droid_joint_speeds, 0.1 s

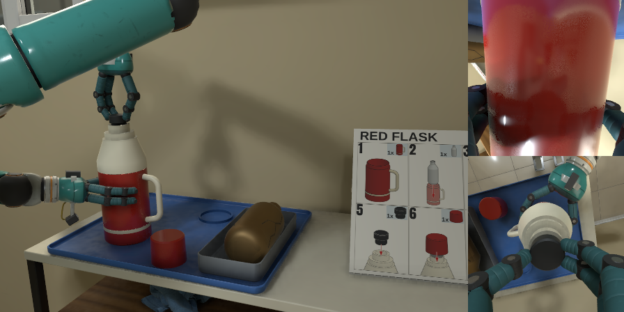R joints 114 65 -81 100 113 -91 -19, 451 -163 303, 0 3 -100, 20 98 3, 32, tips 0 -25 145, 12 24 146, -12 24 146. L joints 60 24 -78 108 -29 -51 -6, 451 -162 126, 72 -68 -14, 69 72 1, 104, tips 0 61 146, 12 -61 147, -12 -60 147. Torso joints 475. Base. Camera -357 -782 431, 90 38 -23, 38 -92 -3

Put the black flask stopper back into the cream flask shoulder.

[-0.08, -0.02, -0.02, 0.05, -0.07, 0.08, 0.03, 0.86, 0.000, 0.000, 0.000, 0.000, 0.000, 0.000, 0.000, 0.000, 0.000, 0.00, 0.00, 0.00, -0.01, 0.00, 0.00, 0.00, 0.30, 0.000, 0.000, 0.000, 0.000, 0.000, 0.000, 0.000, 0.000, 0.000, 0.000, 0.000, 0.000, 0.00]
